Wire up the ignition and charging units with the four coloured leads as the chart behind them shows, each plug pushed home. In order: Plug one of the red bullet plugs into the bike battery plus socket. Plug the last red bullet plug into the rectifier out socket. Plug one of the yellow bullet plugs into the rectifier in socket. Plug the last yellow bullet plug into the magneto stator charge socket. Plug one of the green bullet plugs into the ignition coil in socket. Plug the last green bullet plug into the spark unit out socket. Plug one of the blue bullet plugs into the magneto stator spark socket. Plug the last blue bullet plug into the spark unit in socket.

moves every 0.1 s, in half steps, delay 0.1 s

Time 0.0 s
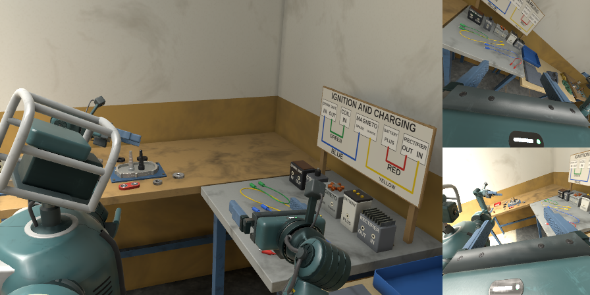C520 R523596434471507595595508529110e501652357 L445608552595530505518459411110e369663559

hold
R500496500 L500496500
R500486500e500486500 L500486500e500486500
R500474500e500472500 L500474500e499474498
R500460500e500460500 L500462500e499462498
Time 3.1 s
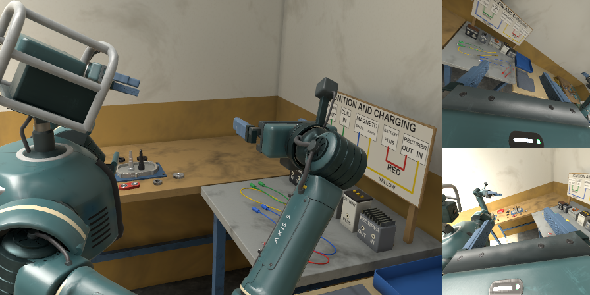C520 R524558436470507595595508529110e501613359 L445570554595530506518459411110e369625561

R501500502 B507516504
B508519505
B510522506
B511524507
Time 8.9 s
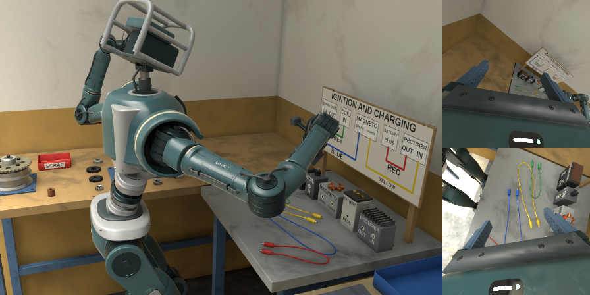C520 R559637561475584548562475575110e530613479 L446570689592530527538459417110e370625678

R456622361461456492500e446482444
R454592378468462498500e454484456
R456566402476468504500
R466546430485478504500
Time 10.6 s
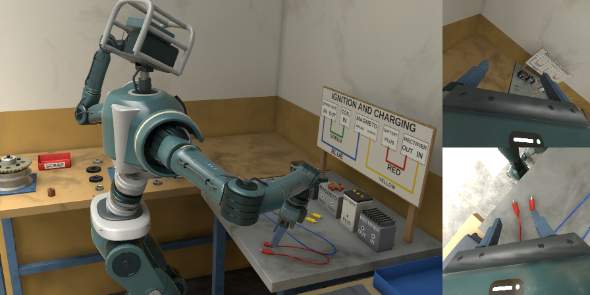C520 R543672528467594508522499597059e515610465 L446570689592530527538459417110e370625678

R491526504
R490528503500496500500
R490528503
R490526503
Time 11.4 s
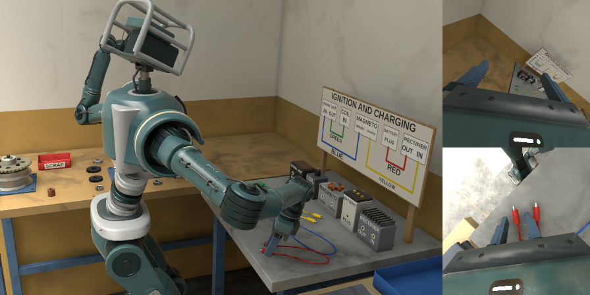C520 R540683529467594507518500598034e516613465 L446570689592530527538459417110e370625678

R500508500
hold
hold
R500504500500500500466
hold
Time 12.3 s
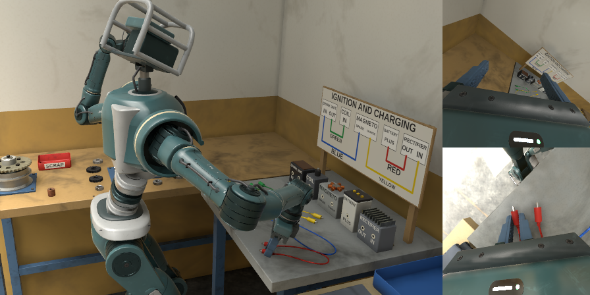C520 R539685529467594506518500598013e516614466 L446570689592530527538459417110e370625678

R501500502
R501482504
R503460505502504501500
R508454506501518502500
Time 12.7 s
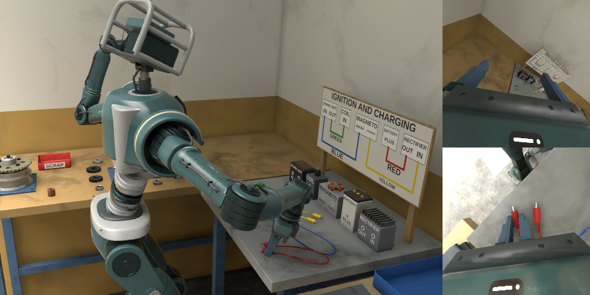C520 R539683529466594506518500598012e516614466 L446570689592530527538459417110e370625678

R511462510501532502500
R514468515501542504500
R517470518503546503500
R520472520503548503500
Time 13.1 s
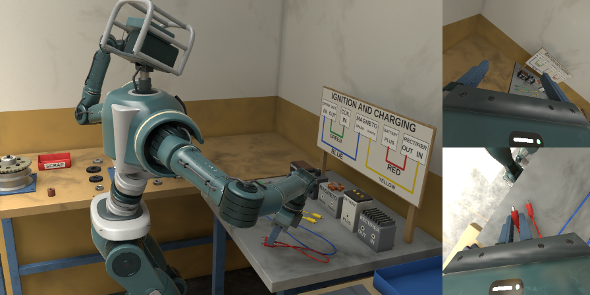C520 R542675531467593514537500593012e515611464 L446570689592530527538459417110e370625678

R522476521503548503500
R526480522503546503500e502488499
R529484525502546501500
R532486527502546501500
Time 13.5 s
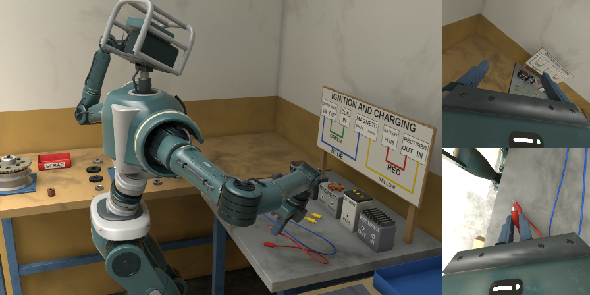C520 R546670536472592526567500575012e514610464 L446570689592530527538459417110e370625678

R532490527503548503500
R534492526503548503500
R536494528502546501500
R539498529504546499500
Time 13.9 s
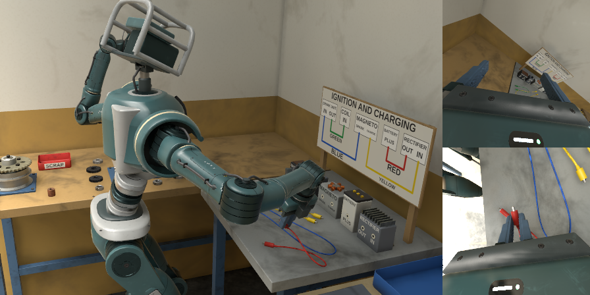C520 R553668541480591536588500548012e515609464 L446570689592530527538459417110e370625678

R539500529504548501500
R538504527504548501500
R540504529504546501500
R540508529504546499500
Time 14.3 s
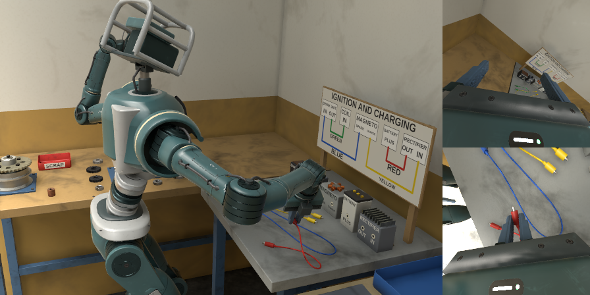C520 R561667547493590542599500516012e517611466 L446570689592530527538459417110e370625678

R542508526502548499500
R540510527502548499500
R542512526504548499500
R541514524504546499500
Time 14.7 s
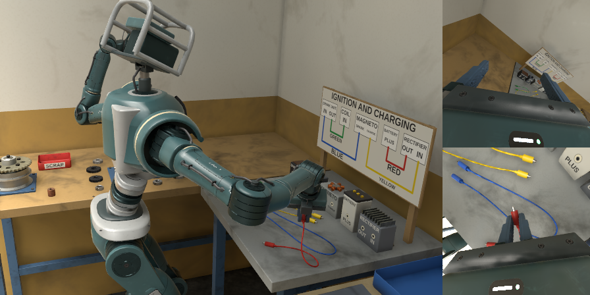C520 R569669553509589544598500481012e520613469 L446570689592530527538459417110e370625678

R541512522504548499500
R539512523504548499500
R538514521503548497500
R540516519503548497500
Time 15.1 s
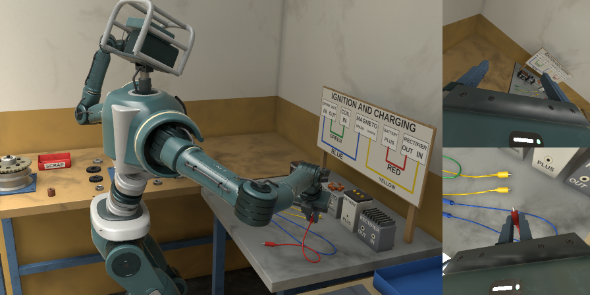C520 R577672558522588542589500454013e524615473 L446570689592530527538459417110e370625678

R537514517503548497500
R535512516502548499500
R535510514501548498500e526510537
R532510512501546498500
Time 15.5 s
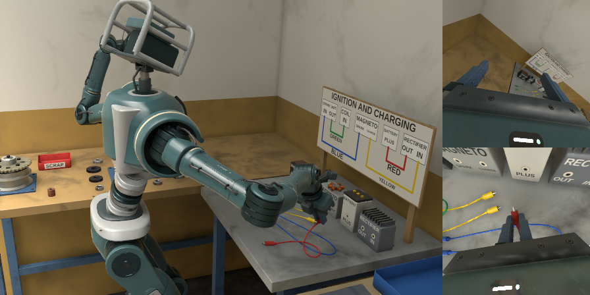C520 R586675562538587532565500424013e528619479 L446570689592530527538459417110e370625678

R529508509501544498500
R524506506501534498500
R522502507501522498500
R518500506
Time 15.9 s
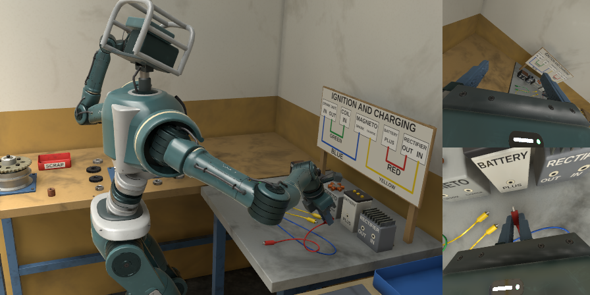C520 R592677565547586520539500408013e533622486 L446570689592530527538459417110e370625678

R514500505500504500500
R509500502
hold
hold
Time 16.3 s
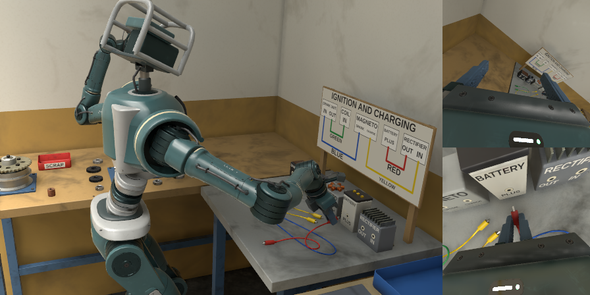C520 R595677565549586517534500406013e534622489 L446570689592530527538459417110e370625678

hold
R505498503496500509500
R507498504493500520500
R510496506492500525500
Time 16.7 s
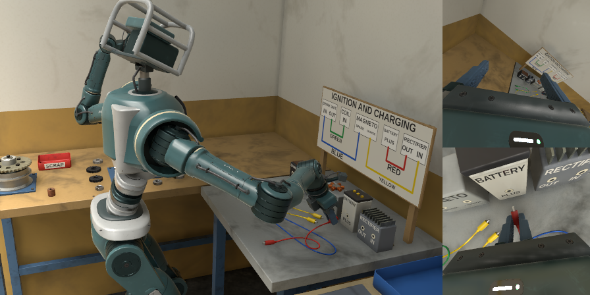C520 R595677565547587517534500406012e535622490 L446570689592530527538459417110e370625678

R509496504492500525500
R514496507492500525500
R518496508492500525500
R521496509493500520500
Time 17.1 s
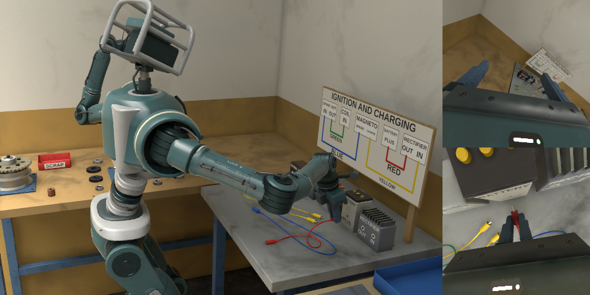C520 R598676567528595510534500406012e539621498 L446570689592530527538459417110e370625678

R518496508495500514500
R516498506
R518500506499500502500
R522500507
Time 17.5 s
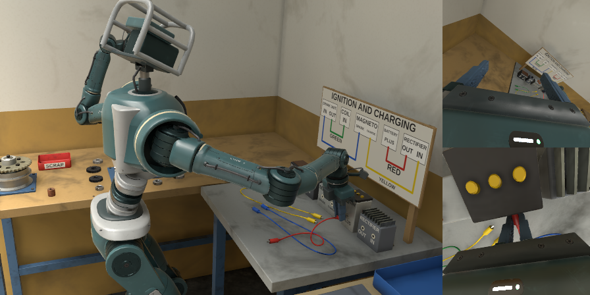C520 R602676568519598507534500406012e542619506 L446570689592530527538459417110e370625678

R525498510
R529500509501500496500
R532500510
R525500508
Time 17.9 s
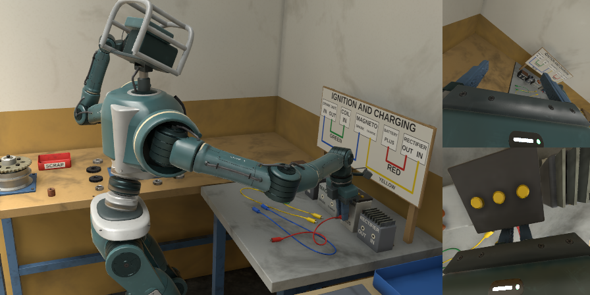C520 R604676569517598506534500406013e543619511 L445570688592529527538459417110e370625678

hold
R516498504
R509498502
R507498502
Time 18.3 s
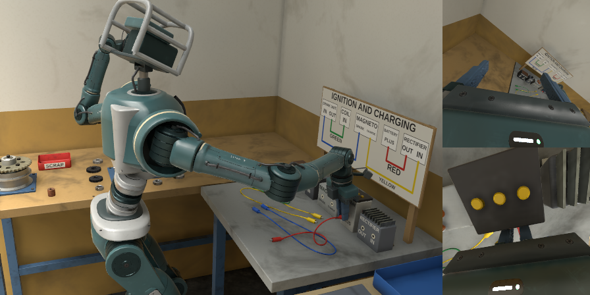C520 R604676569517598506535500406012e544619511 L445570688592529527538459417110e370625678

hold
hold
R509498504503500495521
R509496504
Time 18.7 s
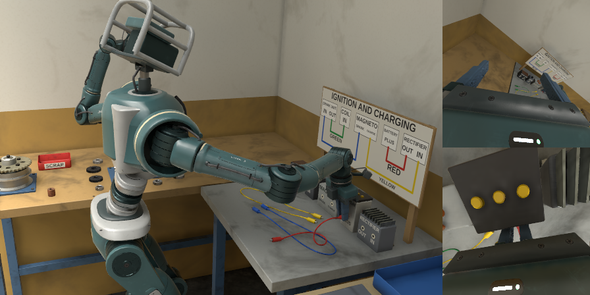C520 R604676569518598506534500406012e544619510 L446570689592530527538459417110e370625678

R504498501501500498500
R498496499
R491486496
R484474496500498500500
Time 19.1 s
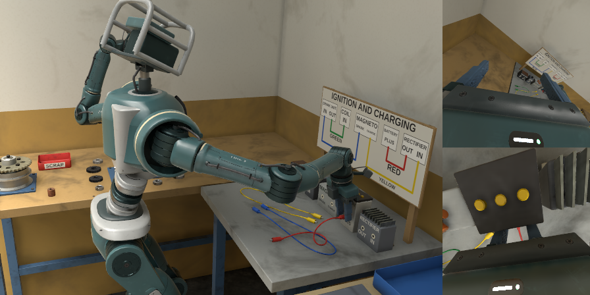C520 R605675569519598507535500406033e543619510 L446570689592530527538459417110e370625678

R475464492500490500500
R468462488500478500500
R465466486501462498500
R468474490501448498500
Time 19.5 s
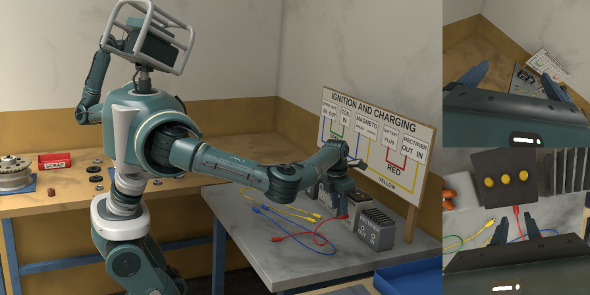C520 R599667567519598510544500410033e542616504 L446570689592530527538459417110e370625678

R468480490501442498500
R467482492501440498500
R466486490502440499500
R464486489502440499500
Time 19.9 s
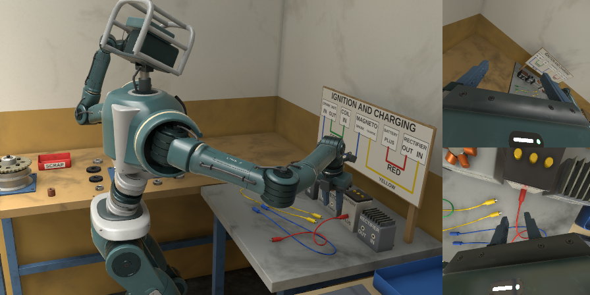C520 R593664565516597517573500432033e540615496 L446570689592530527538459417110e370625678

R464488487502440499500
R462490487502440499500
R462492487502440499500
R461494485504440499500
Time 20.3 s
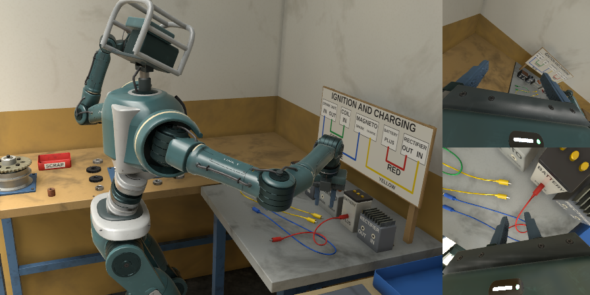C520 R585661563506597524597500475033e537614490 L446570689592530527538459417110e370625678

R459494486504440499500
R459496486502440499500
R461498485502442499500
R461500485502440501500
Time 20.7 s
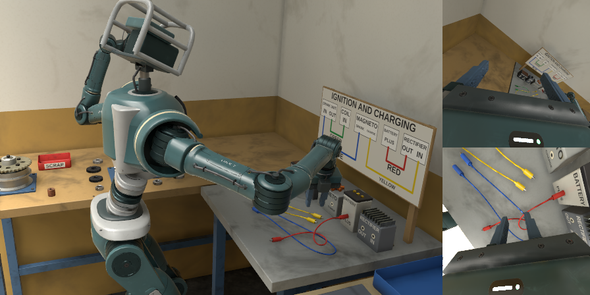C520 R576660560496596527598500517033e534614485 L446570689592530527538459417110e370625678

R461500483502440501500
R461502483502440501500e496494493
R463504483501440502500
R465504484501440502500
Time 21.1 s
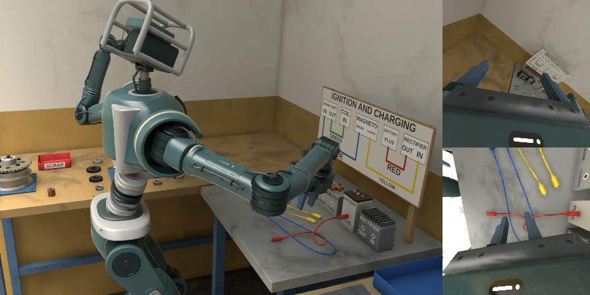C520 R568660556484596524582500557033e532614483 L446570689592530527538459417110e370625678

R465506484501440502500
R465508484502440501500
R467508486503440503500
R471510485501440504500
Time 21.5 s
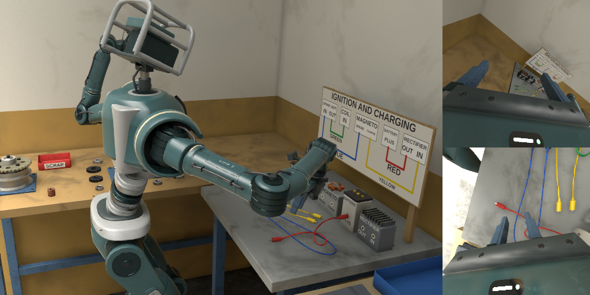C520 R561661553474595516550500586033e532614482 L446570689592530527538459417110e370625678

R474512486499440502500
R476512486501440502500
R478512487501440502500
R482514488501442502500
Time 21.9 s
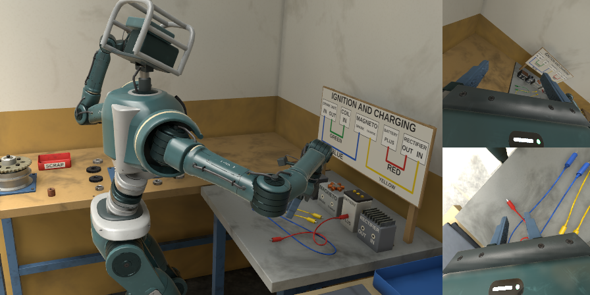C520 R556663550468595503510500600033e533615484 L446570689592530527538459417110e370625678

R487514491499450502500
R492512492499460502500
R495510495501474502500
R495508497
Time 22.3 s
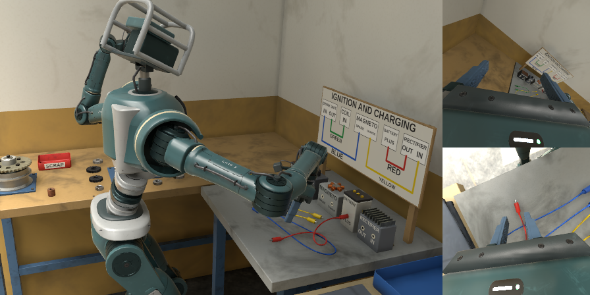C520 R553666548467594492478500598033e534616486 L446570689592530527538459417110e370625678

R496506499500498500500
hold
hold
hold
R497524503500498500500
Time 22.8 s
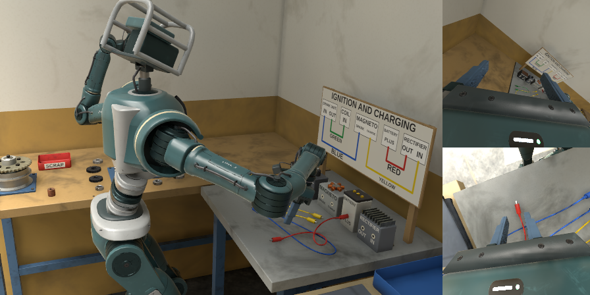C520 R552667547467594491473500596033e534617486 L446570689592530527538459417110e370625678

R492548502e499512502
R485566500498496501500e496516499
R483566498
R485554498
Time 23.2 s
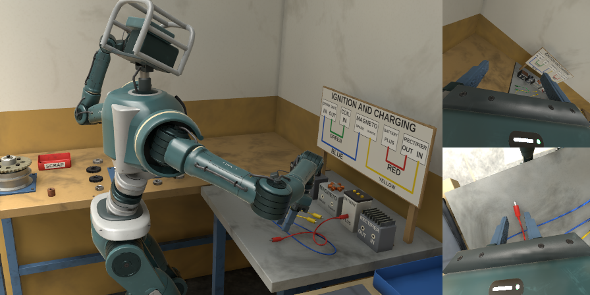C520 R551675548467594490472500596033e534619486 L446570689592530527538459417110e370625678

R491538498
R496524499
R498514501
hold
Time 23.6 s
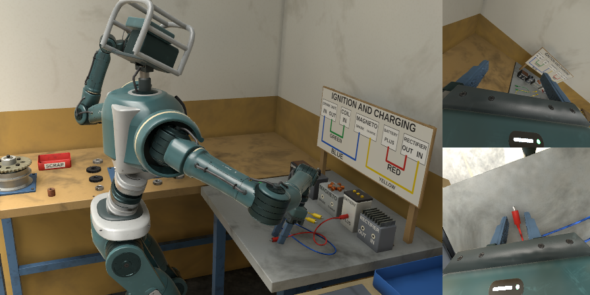C520 R548684547467594490471500596033e533622486 L446570689592530527538459417110e370625678

R500504500
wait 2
R500504500500500500466
R500502500
hold
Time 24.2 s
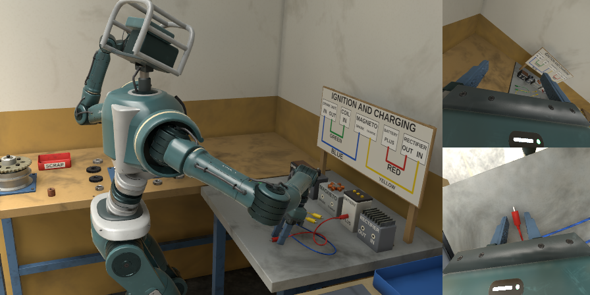C520 R548685547467594490471500596029e533622486 L446570689592530527538459417110e370625678

hold
hold
hold
R502490499
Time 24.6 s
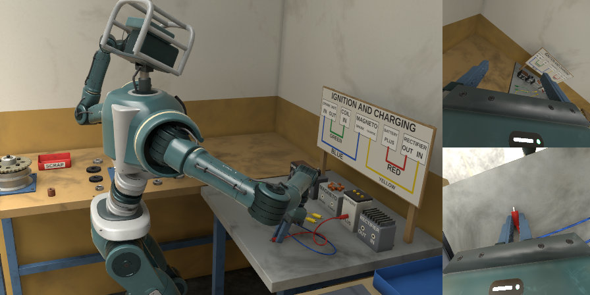C520 R548685547467594490471500596012e533622486 L446570689592530527538459417110e370625678

R504470499
R506458500500510500500
R507460502501528502500
R507468502501540502500
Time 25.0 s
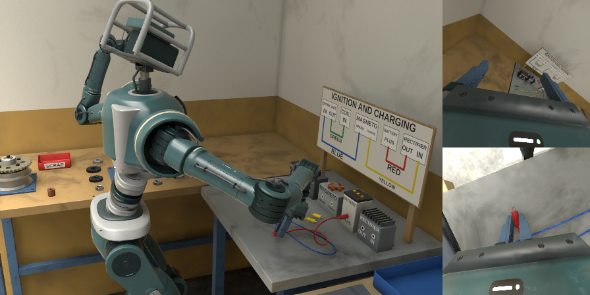C520 R549679547467594491476500597012e533620486 L446570689592530527538459417110e370625678

R511472501501548504500
R513476501501548504500
R515478502501550504500
R517482502499548504500
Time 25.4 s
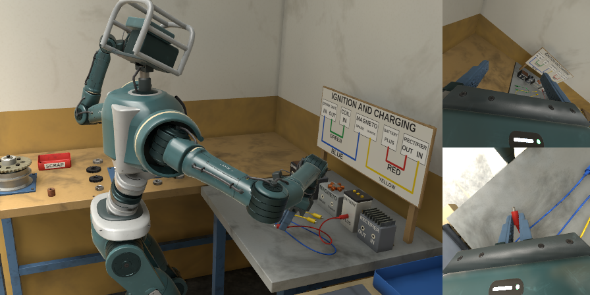C520 R551674548464593502505500600012e531618483 L446570689592530527538459417110e370625678

R519482501501550504500
R521484501501548502500
R523488500501548502500
R525490502502550501500
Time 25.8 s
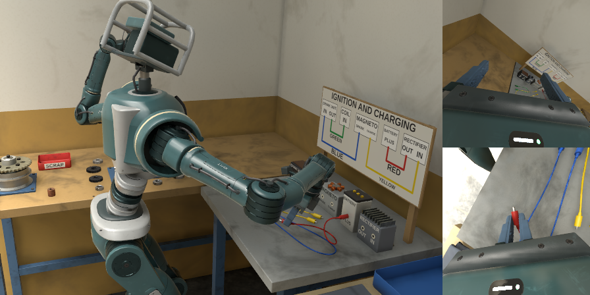C520 R555670548465592515540500592012e529617479 L446570689592530527538459417110e370625678

R527492501503550503500
R529494499503548503500
R531496498502548501500
R531498498502548501500
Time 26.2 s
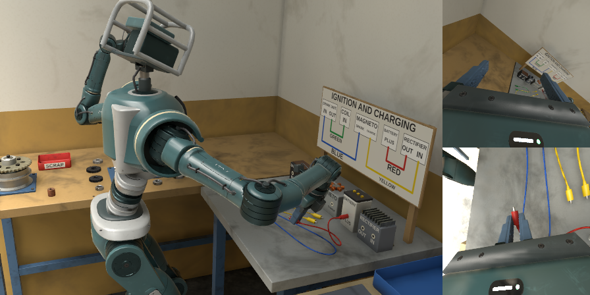C520 R561668548470591528570500572013e527616476 L446570689592530527538459417110e370625678

R531500498502550501500
R533502500502550501500
R535502499502548501500e491490488
R535504499502548501500
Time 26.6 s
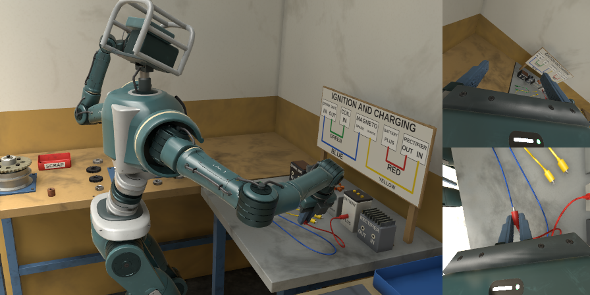C520 R568668548483590539592500539013e524616474 L446570689592530527538459417110e370625678

R534506497504550499500
R534508497504550499500
R536508497504548499500
R537508499502548499500
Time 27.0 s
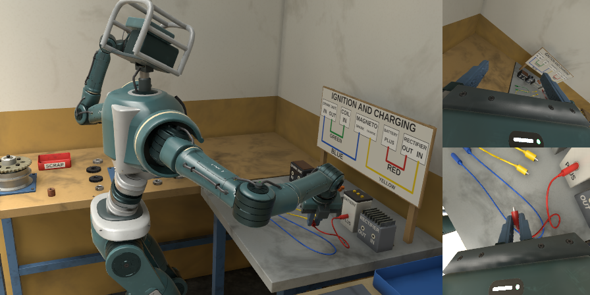C520 R576669548498589545600500504012e522615471 L446570689592530527538459417110e370625678

R534510497502550499500
R534510497504550499500
R534512497504550499500
R534512495504548499500
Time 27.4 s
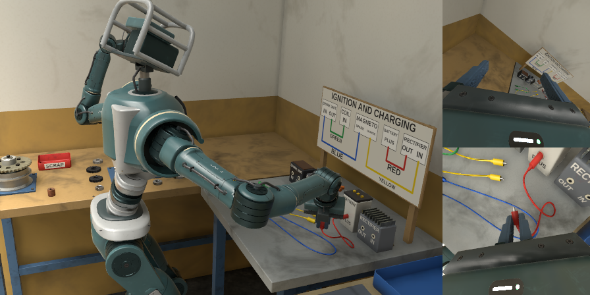C520 R583671547515588545595500469012e521615470 L446570689592530527538459417110e370625678

R534512497502550499500
R532510498502550499500
R532510498504548499500
R530510496503548497500
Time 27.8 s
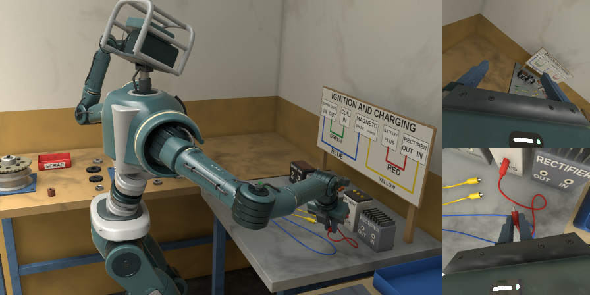C520 R590674547530587538578500437012e522616471 L446570689592530527538459417110e370625678

R530508496501550498500
R529506499501550498500
R527506499501548498500
R525506500501542498500
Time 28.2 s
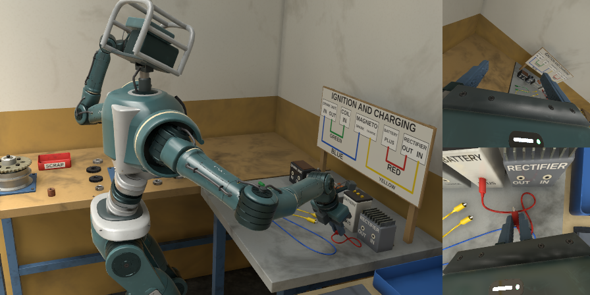C520 R596675546543586527552500415012e524618474 L446570689592530527538459417110e370625678

R523502502501532498500
R519500503500518500500
R515500502
R511500503e508494508
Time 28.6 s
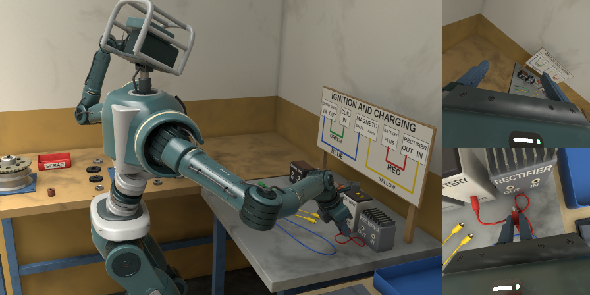C520 R601676547548586518534500406012e527621478 L446570689592530527538459417110e370625678

hold
R502500501
hold
hold
hold
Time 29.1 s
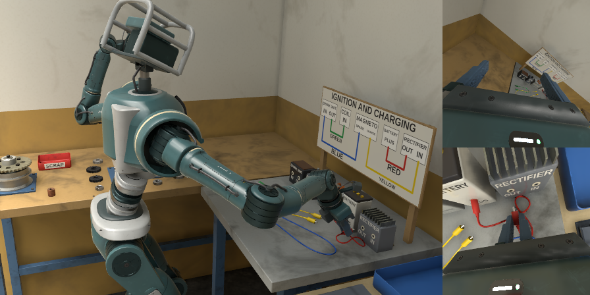C520 R602676547548586518534500406012e528620479 L446570689592530527538459417110e370625678

R509498502498500509500
R517498504494500518500
R523496509491500523500
R523496509491500521500
